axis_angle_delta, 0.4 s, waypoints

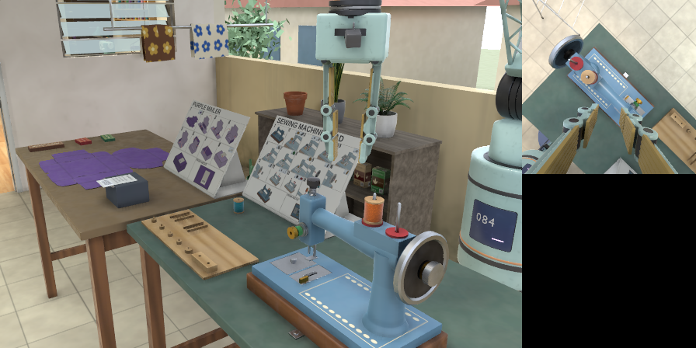R 713 7 363, 1 2 -100, 59 -81 -1, 44. Base. Camera 1348 635 610, -54 -78 -32, -82 57 -1

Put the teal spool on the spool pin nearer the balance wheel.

position: -3.2 -15.7 -4.2; rotation: -0.08 0.04 -1.00 14.4
base: 0.0 0.0 0.0
